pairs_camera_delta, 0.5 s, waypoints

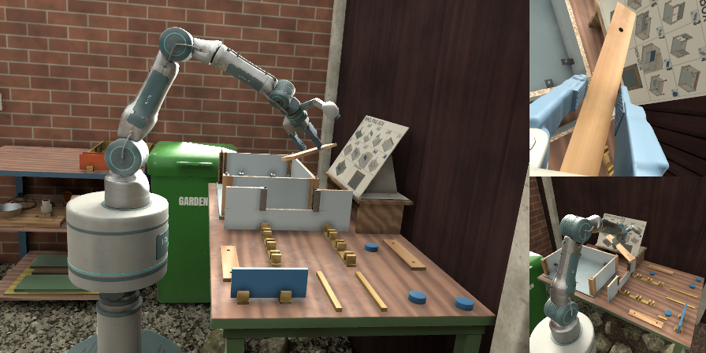R 192 -116 1619, 54 64 54, 82 -27 -50, 47. Base. Camera 1312, 7 -97 -23

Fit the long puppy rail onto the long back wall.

position x=-56 y=-11 z=+191 rotation rx=-1.1 ry=-21.1 rz=-12.4 grip=-5 | base forward=+0 left=+0 turn_left=+0.0
